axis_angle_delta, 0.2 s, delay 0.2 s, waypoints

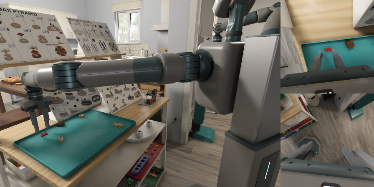R 460 -387 305, 0 0 -100, 0 -100 0, 128. L 443 826 50, 0 0 -100, 58 -82 0, 42. Base. Camera -431 671 458, 87 -40 -30, -42 -91 -1

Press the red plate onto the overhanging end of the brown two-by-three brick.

right position: 0.0 -0.1 0.0; rotation: 0.66 -0.75 -0.04 0.1
left position: 0.0 0.0 -0.6; rotation: -0.64 -0.47 -0.60 0.7; gripper: 3.8
base: 0.0 0.0 -0.1
